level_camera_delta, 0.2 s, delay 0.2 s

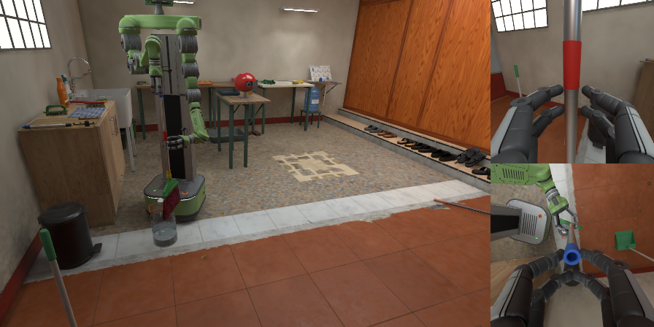R -494 250 1602, -1 100 -1, 20 0 -98, 18, tips 18 -17 146, 18 17 147, -18 7 143, -18 -6 143. L -474 561 1612, -78 0 -62, -62 0 78, 27, tips 18 22 146, 18 -22 147, -18 -21 146, -18 22 147. Base. Camera 1347, 1 39 92, 100 -2 0

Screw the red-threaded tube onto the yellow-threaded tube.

R500499500500500500485t500512495i506484493m500496498r500504498 L500500500500500500476t500497499i500504499m500504499r500494499 B500500500
